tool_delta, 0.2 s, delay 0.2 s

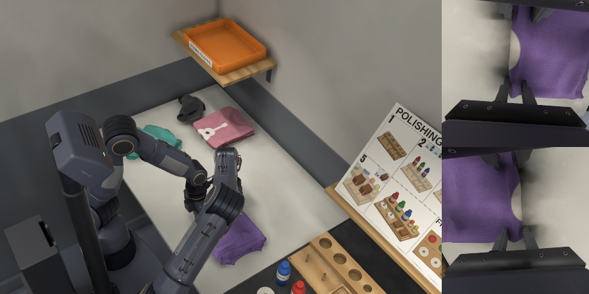R 71 1385 1058, 9 99 -13, -54 16 82, 31. L -32 1385 989, 9 99 -13, 54 -16 -82, 25. Base. Camera 1404, 2 72 70, 100 -3 0

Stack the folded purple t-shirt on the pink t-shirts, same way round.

R500494502500500500478 L499506502500500500484 B500500500
